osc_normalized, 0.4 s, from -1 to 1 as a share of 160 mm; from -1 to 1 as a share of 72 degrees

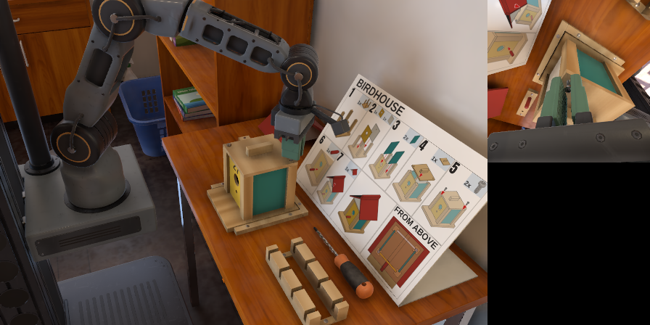R 478 -242 167, 0 0 -100, -76 -65 0, 10. Base. Camera 82 -908 678, 32 75 -58, 92 -39 0

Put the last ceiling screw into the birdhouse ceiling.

[-0.004, 0.001, -0.038, 0.000, 0.000, 0.000, 1.00, 0.000, 0.000, 0.000]
